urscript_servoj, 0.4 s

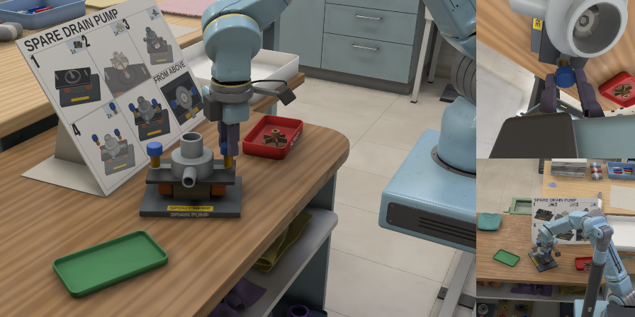R joints -43 32 7 102 -19 54 -16, 397 378 108, -1 0 -100, 81 -58 0, 25. Torso joints 506. Camera -48 1151 547, 43 -78 -46, -87 -49 1
servoj([-0.7476, 0.5672, 0.1307, 1.7837, -0.3393, 0.9346, -0.2764])
rq_move(167)
set_torso([0.506])

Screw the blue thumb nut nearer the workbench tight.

servoj([-0.8989, 0.5829, -0.0905, 1.7498, -0.1798, 0.9397, 0.4244])
rq_move(255)
